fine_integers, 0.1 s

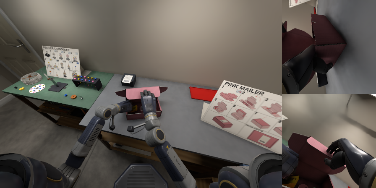R 479 -13 992, 84 11 -53, 53 7 85, 24, tips 16 30 123, 21 68 124, 4 71 125, -12 67 122, -27 65 109. L 529 107 829, 69 10 -72, -14 99 0, 5, tips 14 -38 122, 20 -56 123, 4 -58 123, -12 -58 122, -28 -60 109. Base. Head 0 47. Camera 109 1 1423, 68 0 -73, 0 -100 0
47914,-1278,99159,15126,17374,9564,2398,1586,3031,12292,2149,6763,12442,392,7095,12545,-1238,6715,12157,-2714,6463,10922,52870,10692,82853,-1729,23648,659,470,1434,-3769,12238,1991,-5642,12334,409,-5836,12293,-1228,-5810,12182,-2759,-6043,10901,0,0,0,-8,8199

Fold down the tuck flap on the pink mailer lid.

48122,-1342,97688,15379,17622,9346,4029,1490,2142,12409,2049,8163,12441,440,7450,12409,-1236,7198,12158,-2714,7363,10922,52842,10553,82034,-1560,23667,634,0,1842,-5944,11319,2012,-4767,12005,414,-5706,12244,-1196,-5557,12092,-2756,-6037,10902,15,4,-2,-10,8199
